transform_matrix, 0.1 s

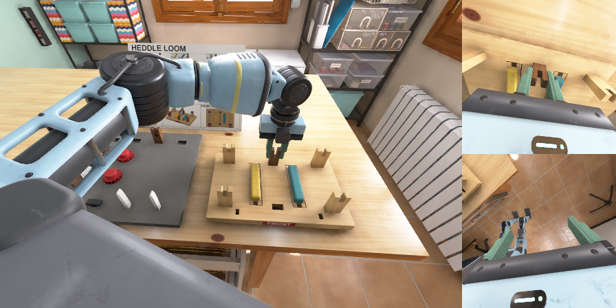R 326 -378 270, 0 0 -100, 0 -100 0, 110. L 571 79 68, -1 0 -100, 34 -94 -1, 27. Base. Head 24 45. Camera 145 33 473, 65 29 -71, 40 -91 0
right matrix: 1.000 0.001 0.000 0.326 0.001 -1.000 0.000 -0.378 0.000 0.000 -1.000 0.270; gripper: 0.110
left matrix: 0.939 0.343 -0.013 0.571 0.343 -0.939 0.003 0.079 -0.012 -0.007 -1.000 0.068; gripper: 0.027
base: 0.000 0.000 0.000
head: 0.416 0.784

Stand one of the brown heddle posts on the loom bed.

left matrix: 0.938 0.346 -0.009 0.570 0.346 -0.938 0.001 0.079 -0.008 -0.004 -1.000 0.058; gripper: 0.000
